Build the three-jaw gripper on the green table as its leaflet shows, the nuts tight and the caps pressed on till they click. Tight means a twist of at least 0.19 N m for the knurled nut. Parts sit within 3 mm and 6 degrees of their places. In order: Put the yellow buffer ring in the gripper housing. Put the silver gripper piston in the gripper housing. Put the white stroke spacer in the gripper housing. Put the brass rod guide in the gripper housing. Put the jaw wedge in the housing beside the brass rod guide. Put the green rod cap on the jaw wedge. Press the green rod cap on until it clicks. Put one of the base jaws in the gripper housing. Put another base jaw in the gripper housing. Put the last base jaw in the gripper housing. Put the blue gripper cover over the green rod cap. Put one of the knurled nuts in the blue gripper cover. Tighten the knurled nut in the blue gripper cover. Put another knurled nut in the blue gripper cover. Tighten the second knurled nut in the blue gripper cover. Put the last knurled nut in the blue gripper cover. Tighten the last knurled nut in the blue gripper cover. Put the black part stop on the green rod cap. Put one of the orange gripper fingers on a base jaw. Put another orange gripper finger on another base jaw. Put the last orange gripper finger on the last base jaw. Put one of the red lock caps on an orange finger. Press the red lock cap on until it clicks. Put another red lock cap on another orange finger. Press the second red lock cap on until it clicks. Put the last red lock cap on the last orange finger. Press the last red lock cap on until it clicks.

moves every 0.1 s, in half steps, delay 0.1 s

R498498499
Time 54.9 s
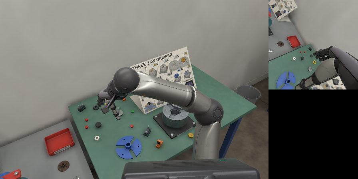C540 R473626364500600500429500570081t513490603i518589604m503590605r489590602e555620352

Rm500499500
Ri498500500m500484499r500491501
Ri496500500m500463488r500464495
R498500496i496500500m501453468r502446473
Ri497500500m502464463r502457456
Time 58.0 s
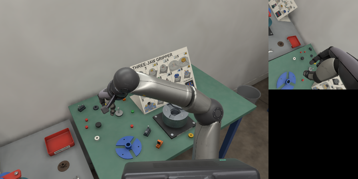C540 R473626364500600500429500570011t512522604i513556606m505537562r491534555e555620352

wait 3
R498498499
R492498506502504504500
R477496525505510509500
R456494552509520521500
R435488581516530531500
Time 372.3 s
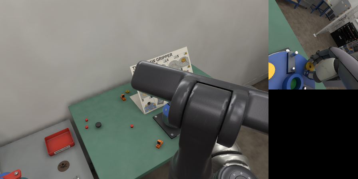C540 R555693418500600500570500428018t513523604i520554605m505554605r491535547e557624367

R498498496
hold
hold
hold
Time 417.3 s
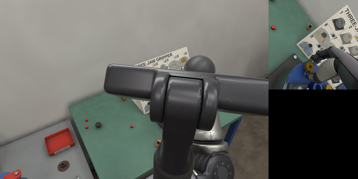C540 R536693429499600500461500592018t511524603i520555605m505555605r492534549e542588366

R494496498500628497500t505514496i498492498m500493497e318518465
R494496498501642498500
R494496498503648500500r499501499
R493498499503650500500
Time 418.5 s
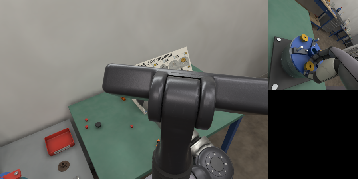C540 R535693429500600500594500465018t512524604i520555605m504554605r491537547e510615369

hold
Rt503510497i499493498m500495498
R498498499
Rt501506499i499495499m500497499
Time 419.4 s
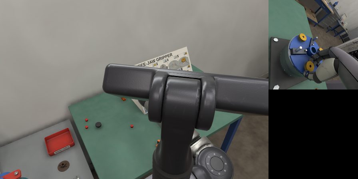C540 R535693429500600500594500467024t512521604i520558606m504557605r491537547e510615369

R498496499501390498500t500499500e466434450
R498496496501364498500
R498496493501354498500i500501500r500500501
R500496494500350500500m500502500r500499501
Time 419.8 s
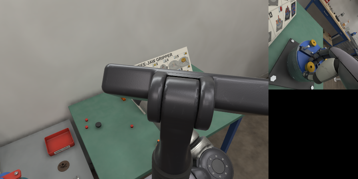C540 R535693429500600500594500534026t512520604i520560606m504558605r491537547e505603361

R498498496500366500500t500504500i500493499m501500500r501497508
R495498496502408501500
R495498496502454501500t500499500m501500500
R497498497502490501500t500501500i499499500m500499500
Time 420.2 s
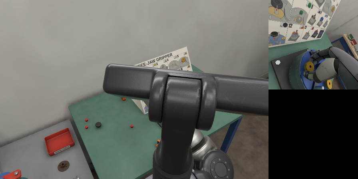C540 R535693429500600500558500582022t513522604i521556605m505558605r492534555e509595358

R497498497500524500500t501507498i499496499m500496499r500500499
R498498499500572500500t501513497i499493498m500494498r500500497
R498498499500614500500t501510497i499494498m500495498e470552511
R498498499500640500500t501510497r500500498
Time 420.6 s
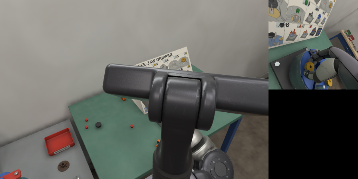C540 R535693429500600500580500560020t512523604i521555605m505556605r492534553e506599359

R498498499500648500500t502512497i498494499r500500498
R498498496500650500500t502513496i499493498m500495498r500500498
R498498496500652500500t502515496m500493498r500500498
R498498496498652499500i499492498r500500498
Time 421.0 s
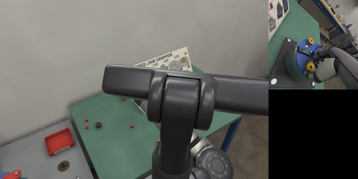C540 R535693430499600501598501478019t512524604i521555605m505557605r492534550e508613367

R500498494498634499500r500500498
R498498493498588499500m499492497r500501498
hold
hold
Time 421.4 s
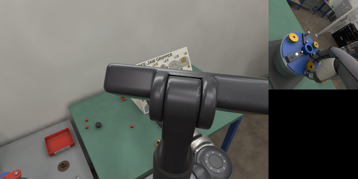C540 R536693430501600500569500428019t513524604i521555605m505557605r492534548e518623375

hold
R497498495499500502500m500494498r499501499
hold
hold
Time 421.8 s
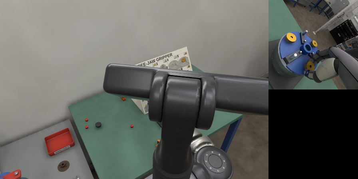C540 R535693429500600500568500426019t513524604i521555606m505556605r491535547e519624376

R498498496t501512496i498493497m500495498
R498498496500498500500t500505499i499497499m500498499
R498498496500494500500t500499500i500501500m500501500
R498496496500482500500t500498500i500502500m500502500
R497498497502442501500t500497500i500503500m500503500
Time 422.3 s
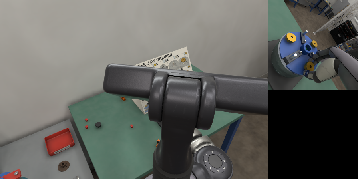C540 R535693429500600500570500428022t513522604i521557605m505557605r491536547e518623375

R497498497502400501500
R498496496500368500500m500501500e425414434
R500494494501354498500m500499500
R500494494500348497500
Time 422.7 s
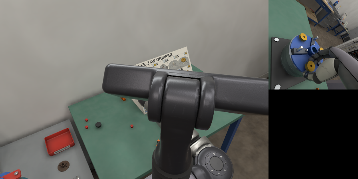C540 R535693429499600500599501484026t513520604i521559605m505559605r491536547e508612366

R501496496500346497500i500501500r500499502
R500496494500348497500
R498498496500356500500t499503500i499495500m501502501r501498508
R495498496502394501500
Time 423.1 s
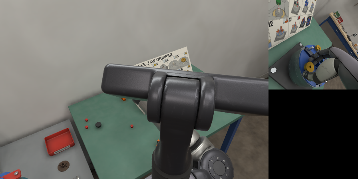C540 R536693429501600499576500564025t513521604i520559605m505558605r491534550e506599359

R495498496502440501500t499504501i500494500
R495498496502482501500t500499500i500499500m500499500
R497498497500512500500t501505499i499496499m500496499r500501500
R498498499500556500500t501508497i499495498m500495498r500500498
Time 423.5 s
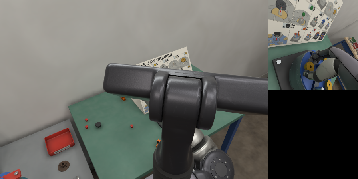C540 R535693429500600500559500580022t513523604i520556606m506558605r492534555e509596358

R498498499500600500500t500506499m500497499e471546507
R498498499500634500500t501507498m499497499r500500497
R498498499500648500500t501509498i499495499
R497498497500650500500t502511497m500496499r500500498
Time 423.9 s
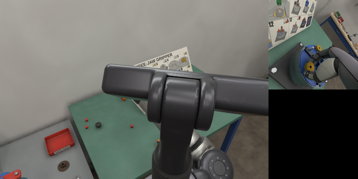C540 R535693429499600500596501528020t512523604i520555605m505557605r492534552e505605361

R498498496500652500500t502513496i499494498m500495498r500500498
R498498496498652499500t503514496i499492498m500494498r500500498
R498498496498644499500m500493498r500500498
R500496494498602499500r500500498
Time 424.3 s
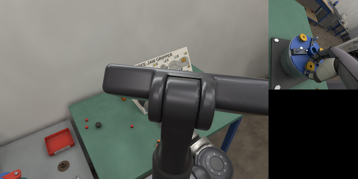C540 R535693430500600501583501445019t512525604i520556605m505557605r492534550e514619372

R500496494498556499500i498491497r500501498
hold
hold
hold
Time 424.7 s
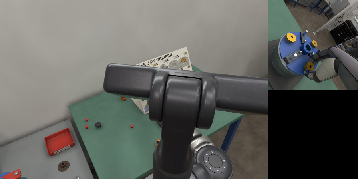C540 R535693429501600500567500426019t513525604i520555605m505556605r492535548e519624375

Rr499501499
Rt500507498i499496499m500497499r500501500
Rt500501500i500500501m500500501r500499500
R498498496500496500500t500499500i500501500m500502500r501499501
R498498496500490500500t500497500i500503500m500503500
R498498496502464501500
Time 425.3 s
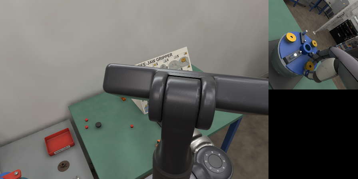C540 R535693429500600500569499427023t513522604i520558606m506558605r492534548e518624375

R500498497502420501500m500501500
R500496497502382501500t500499500r500500502
R498496496500360500500t500499500r499499504e429416432
R500494494500350497500t499498500r499499505
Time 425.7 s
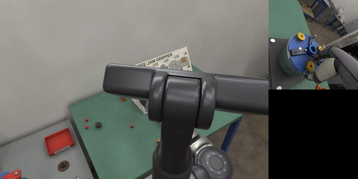C540 R535693429499600500596501473026t513521604i520559606m506559605r492534550e508614368

R501496496500348497500
R501496496500348497500r500500502
R500498497501348498500m500502500
R497498495500374500500t500504500i500494499m500501500r500500502
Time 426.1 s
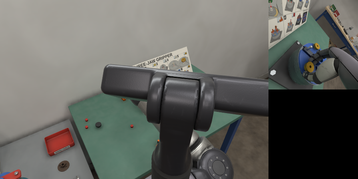C540 R536693429500600499583500556027t512519604i520559606m505559605r492533554e505601359

R495498496502418501500
Rt500504500i500495500
R494498498502494501500t500499500i499500500
R497498497500532500500t500505499i499497499m500497499r500500499
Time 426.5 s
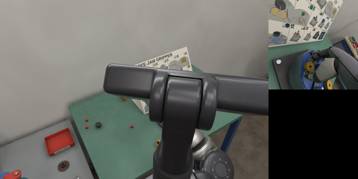C540 R535693429500600500558500581023t513522604i520556606m505559605r491533555e509596358

R498498499500580500500t501512497i499494498m500494498r500500498e469538503
R498498499500620500500t501516496i499491498m500493498r500500497
R498498499501642498500i499492498
R498498499501650498500t503515495i499492498m500494498r500500498
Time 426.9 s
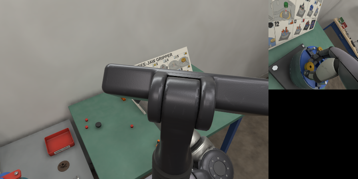C540 R535693429500600500593500538019t511524604i520555605m505557604r492533553e504604360

R498498496500652500500t503516495i499491498m499493498r500500498
R498498496500652500500r500500498
R498500496499652502500t504515496r500500498
R500498494497624500500
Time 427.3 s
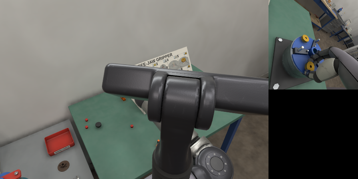C540 R535693430500600501588501453018t512525604i521555606m505557605r492533550e511618370

R500498494497578500500i498490497r500501498
R500498494498536499500
hold
Rt502513496i498492497m501495498r500501499
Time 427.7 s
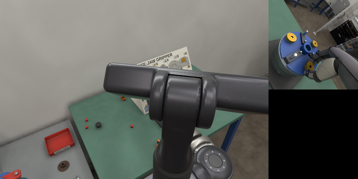C540 R535693429501600500568500426018t513525604i521555606m504556604r491534549e518624375

Rt502515495i498491497r500501499
Rt501512497i498493498m500496499
Rt500504499i499497500m499498500
R500498497500498500500t500499500i500501500m499500500r500499501
R498498496500492500500t500498500i500502500m500502500
R498498496500482500500t500497500i500503500m500503500
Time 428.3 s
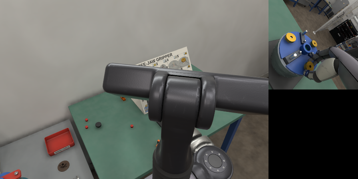C540 R535693429501600500568500427022t513522604i521557606m504557605r492535548e518624375

R497498497502442501500i500503500m500503500
R498498499502400501500t500498500m500501500e436436454
R500496497500368500500i500502500r500500502
R500494494498354499500t500499500r500499504
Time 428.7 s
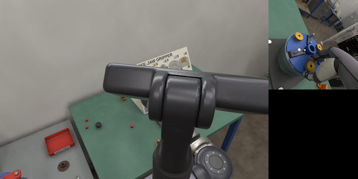C540 R535693430499600501593501464026t513520604i521560606m505559605r491534549e510616369

R500494494500350497500t500499500
R501496496501348498500
R501496496501348498500m501501500r500500502
R500498497501356498500t500504500i499494500m501502501r500500503
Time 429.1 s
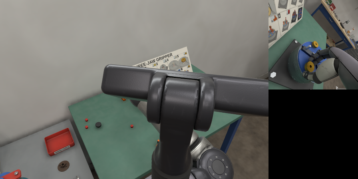C540 R535693429500600500588500547027t513520604i521560606m505558605r492533553e504602359

R495500496500394500500t500505500i499493499
R494498495502440501500i499493499m500501500
R495498496502480501500t499500500i500497500m500499500
R497498497500510500500t500505499i500495499m500497499
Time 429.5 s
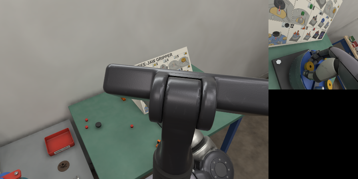C540 R535693429500600500558500581023t513522605i520556606m505559605r492533555e509596358

R498498499500558500500t500512497i499492498m500494498r500500498
R498498499500602500500t501516495i498490497m500492498e464550506
R498498499500634500500r500500497
R498498499501646498500t503517495i498490497
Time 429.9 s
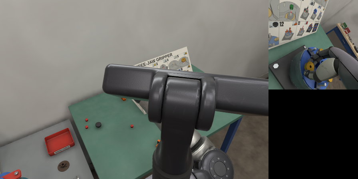C540 R535693429500600500588501547019t512524604i520555606m505556605r492533553e504602359

R498498499501650498500t503516495m500493498r500500498
R498498496500652500500r500500498
R498498496500652500500t504516495r500500498
R498498496499644502500
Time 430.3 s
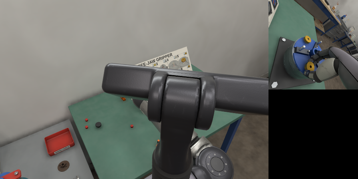C540 R535693429500600501593501463018t512524604i520555606m506556605r492533551e509616369

R498498496498602499500m499493497r500501498
R498496496497556500500
R498496496
Rt503513496m500495498r500501498
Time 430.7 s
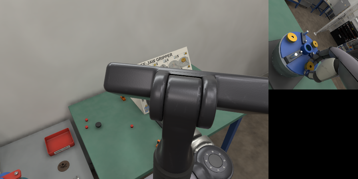C540 R535693429500600500568500426018t513524604i520555606m505555604r491534549e518624375

Rt502512497i499491498m500496499
Rt502514496i499490497
Rt501507498i499495498m500498499
Rt499500500i499500500m500500499r500499501
R500498497500496500500t500498500i499501500m500501500
R500498497500490500500t500497500i500502500m500503500r500500501
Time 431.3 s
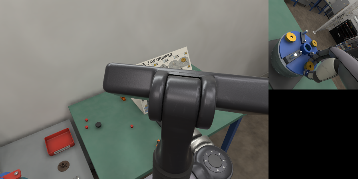C540 R535693429500600499568500426021t513522604i520557606m505557604r492534548e518624375

R500498497500464500500i500503500m500503500
R498498499503422500500
R497498497503382500500t500499500i500503500m500499500r500500502
R497496495501360498500i500501500m500500501r500499504e424414429
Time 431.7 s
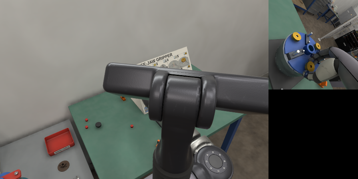C540 R535693430499600500589501454026t513521604i520560606m505559604r491535549e511618370

R500494494500350497500t499499500r500499505
R501494496500348497500
R501496496501348498500r500500502
R501498496500348500500t500499500r500500501
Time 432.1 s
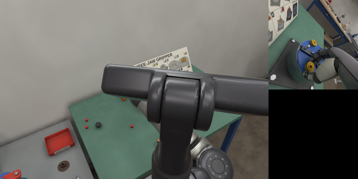C540 R535693429500600500593500537026t513520604i520560606m505558605r492534553e504604360

R498500496500374500500t500505500i500493499m501500500r500500502
R495498496500418500500t500505500
Ri500494500
R494498498502494501500t500502500i499499500m500499500
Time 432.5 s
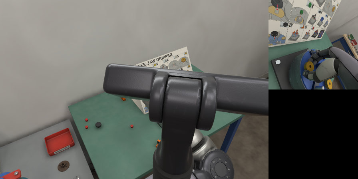C540 R535693429500600500558500581022t513522605i521556606m506558605r491534555e508596358

R497498497502534501500t500508498i499495499m500496499r500500499
R501498498500582500500t501514496i498492497m499493498r500500497
R500498500500620500500t501511497i499493498m500495498e463564510
R498498499500642500500t501512497i499492498m500494498
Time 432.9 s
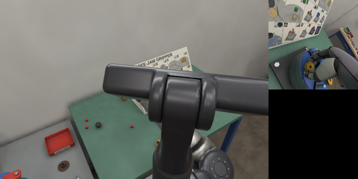C540 R535693429500600500583500556019t513523604i520555605m505556605r492534553e504601359

R498498496501650498500t501514496r500500498
R498498496500650500500t502515495i499492498m499493498r500500498
R498498496498652499500t504517495i499491498r500500498
R498498496498652499500i498491497m499492497r500500498
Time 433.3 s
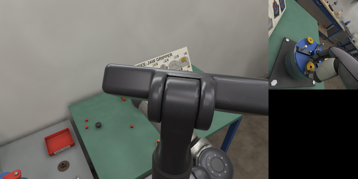C540 R535693430499600501596501474019t512524604i521555606m505557605r492534551e507615367

R500496494498624499500r500500498
R500496494498578499500r500501498
hold
hold
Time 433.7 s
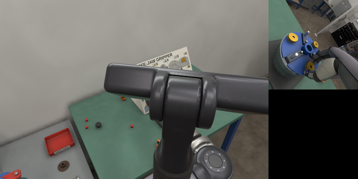C540 R536693430501600500568500427018t513524604i520555605m505556605r491535548e518625375

Rt501516495r500501499
hold
Rt500512496i499492498m500495498
Rt500504499i500497499m500498499
R497496495500496500500t500499500i500501500m500501500r500499501
R498498496502492501500t500498500i500502500m500502500
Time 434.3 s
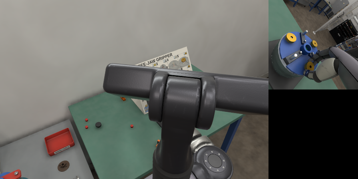C540 R536693429501600500568500426021t513523604i520556606m505557605r491535548e518625375

R498498496502482501500t500497500i499503500m500503500
R498498496500444500500i500503500m500503500
R497498497500400500500i500502500m500501500
R497496497500368500500t500499500r500500502
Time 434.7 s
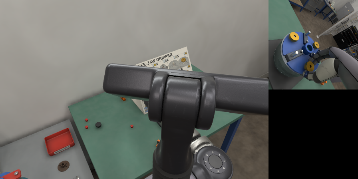C540 R535693429499600500584501447027t513520604i520559606m505560605r491535548e512620372

R498494496501354498500r500499504e433414428
R501494496500350497500r500499505
R501496496500348497500
R501498496500348497500t499499500
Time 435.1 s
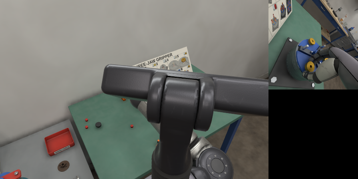C540 R535693429500600500596500527026t513520604i520560606m504557605r492534553e503606360

R500498497500356500500t499504500i500495500m501502501r500500502
R497498495502394501500t499505500i500494500
R495498496502440501500i500494500
R495498496502480501500t500501500i500498500m500499500
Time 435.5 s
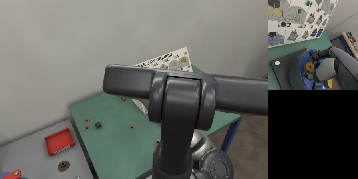C540 R535693429500600500559500580023t513522605i520556606m505559605r492534555e508596358

R497498497500510500500t500506498i499495498m500496499
R498498499500558500500t501512496i498492497m500493498r500500498
R500498500500602500500t501511497m500495498e459554502
R498498499500634500500t501511497i499492498r500500497
